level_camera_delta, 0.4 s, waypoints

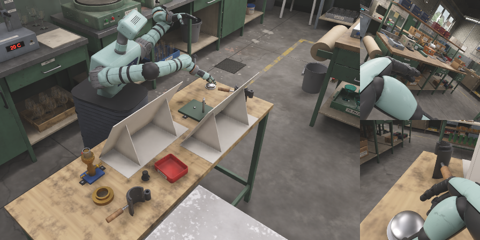R 171 954 1592, 41 80 44, 73 0 -68, 51, tips 13 -3 104, 13 83 105, 5 37 62. L 53 666 1785, 61 20 -77, -79 6 -61, 81, tips 13 10 103, 18 -89 104, 3 -89 105. Base. Camera 1000, 0 62 79, 100 0 0

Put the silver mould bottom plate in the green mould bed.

R509526504500500500501t500500500i500500500m500500500 L500500500500500500500 B500500500
